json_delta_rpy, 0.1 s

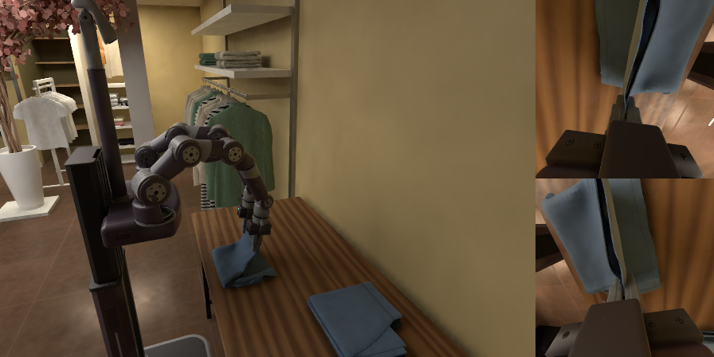R 438 -86 111, -19 0 -98, 98 -3 -19, 8. L 440 75 108, -19 0 -98, -98 3 19, 7. Base. Camera 98 -1198 877, 32 88 -36, 94 -34 -1

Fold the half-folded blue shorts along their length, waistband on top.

{"right": {"position": {"x": 7.7, "y": -0.2, "z": -7.8}, "rotation": {"roll": 0.0, "pitch": 0.9, "yaw": 0.0}, "grip": 0.07}, "left": {"position": {"x": 7.4, "y": -0.2, "z": -7.8}, "rotation": {"roll": 0.1, "pitch": 0.7, "yaw": 0.0}, "grip": 0.07}}
